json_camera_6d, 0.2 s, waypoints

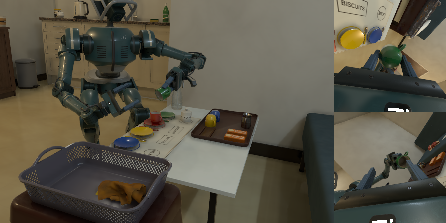R -160 -80 1259, 86 -49 14, 50 80 -33, 86. L -12 -94 1309, -54 66 -52, 1 -61 -79, 57. Base. Camera 543, 4 -95 -31
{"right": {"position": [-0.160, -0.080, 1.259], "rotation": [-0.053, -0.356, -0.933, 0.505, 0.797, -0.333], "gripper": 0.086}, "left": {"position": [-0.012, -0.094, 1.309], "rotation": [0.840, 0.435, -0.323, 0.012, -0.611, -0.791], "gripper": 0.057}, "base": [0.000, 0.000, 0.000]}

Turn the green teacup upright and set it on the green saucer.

{"right": {"position": [-0.155, -0.079, 1.252], "rotation": [-0.095, -0.311, -0.945, 0.538, 0.783, -0.312], "gripper": 0.086}, "left": {"position": [-0.063, -0.105, 1.287], "rotation": [0.801, 0.504, -0.322, 0.125, -0.667, -0.735], "gripper": 0.049}, "base": [0.000, 0.000, 0.000]}
